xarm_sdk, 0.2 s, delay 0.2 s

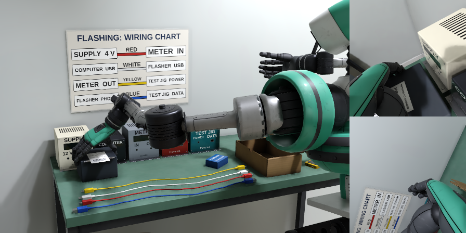R 503 2 377, 61 79 11, 75 -53 -39, 96, tips 15 -12 123, 21 106 124, 4 106 125, -13 107 122, -28 104 102. L 599 585 64, 24 0 -97, -1 -100 0, 96, tips 17 22 117, 21 -110 120, 4 -111 121, -12 -110 119, -28 -115 95. Base. Camera -684 803 527, 90 -36 -25, -37 -93 0
right.set_servo_cartesian([502.6, 2.4, 377.0, -74.1, -66.1, -52.4])
right.set_gripper_position(850)
right.move_thumb(14.9, -12.0, 123.1)
right.move_index(21.1, 105.6, 124.2)
right.move_middle(3.9, 106.3, 125.3)
right.move_ring(-12.6, 106.7, 121.6)
right.move_little(-28.1, 104.4, 102.2)
left.set_servo_cartesian([598.8, 585.5, 63.6, 179.8, -13.6, -0.4])
left.set_gripper_position(850)
left.move_thumb(17.0, 21.9, 117.5)
left.move_index(21.3, -110.4, 120.4)
left.move_middle(4.0, -110.6, 121.4)
left.move_ring(-12.3, -110.4, 119.4)
left.move_little(-28.4, -114.6, 94.6)
base.move(0.0, 0.0, 0.0)

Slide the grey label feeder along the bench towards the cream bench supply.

right.set_servo_cartesian([502.9, 5.2, 376.8, -74.3, -66.2, -52.2])
left.set_servo_cartesian([595.6, 641.4, 62.4, 180.0, -13.7, 0.3])
left.move_thumb(16.0, 1.9, 123.5)
left.move_index(20.3, -101.5, 122.9)
left.move_middle(4.0, -107.9, 121.9)
left.move_ring(-12.3, -107.4, 120.0)
left.move_little(-28.4, -113.6, 95.6)
base.move(0.0, 0.2, 0.1)
